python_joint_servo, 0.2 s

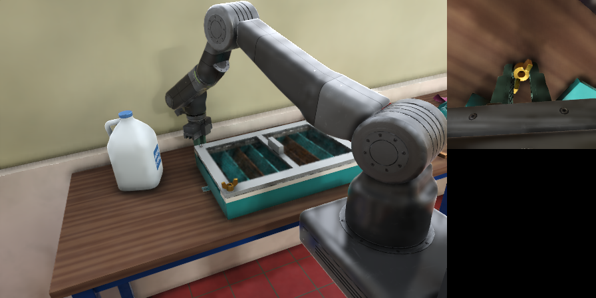R joints -23 72 48 0 60 -15, 713 206 13, 0 0 -100, 61 -79 0, 18. Torso joints 448. Base. Camera -300 420 533, 86 -25 -45, -33 -94 -9
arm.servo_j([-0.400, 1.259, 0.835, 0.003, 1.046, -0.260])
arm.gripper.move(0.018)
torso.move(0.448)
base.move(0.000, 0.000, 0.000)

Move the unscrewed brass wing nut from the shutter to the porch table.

arm.servo_j([-0.400, 1.259, 0.835, 0.002, 1.048, -0.259])
arm.gripper.move(0.052)
